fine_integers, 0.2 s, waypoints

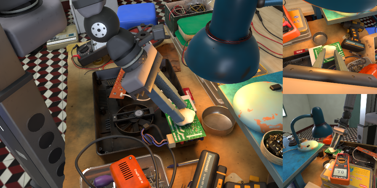R 65 -481 107, 16 -56 -82, -96 -28 0, 35. Camera -323 -656 562, 59 43 -68, 52 -85 -9
6457,-48119,10681,21539,-16095,6831,3499

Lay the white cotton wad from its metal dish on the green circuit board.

6455,-48143,10607,21535,-16087,6836,4918
